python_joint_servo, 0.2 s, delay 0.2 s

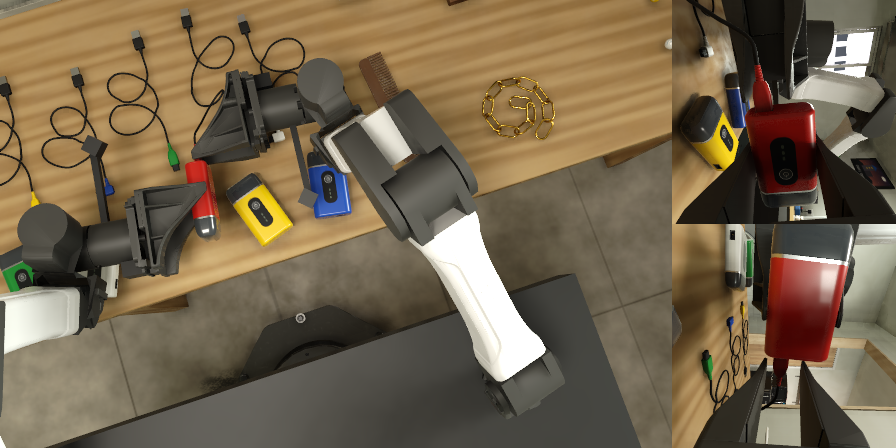R joints 15 62 102 -80 21 97, 468 -8 878, 9 100 3, 3 -4 100, 32. L joints 20 43 131 -71 13 -100, 419 7 890, -12 -99 -5, 3 -5 100, 54. Camera 229 -124 1670, 12 -3 -99, -31 -95 -1
right.servo_j([0.266, 1.086, 1.777, -1.391, 0.358, 1.695])
right.gripper.move(0.032)
left.servo_j([0.341, 0.747, 2.293, -1.246, 0.225, -1.751])
left.gripper.move(0.054)

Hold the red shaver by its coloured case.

right.servo_j([0.220, 1.085, 1.782, -1.404, 0.328, 1.709])
right.gripper.move(0.038)
left.servo_j([0.341, 0.733, 2.308, -1.231, 0.234, -1.751])
left.gripper.move(0.044)
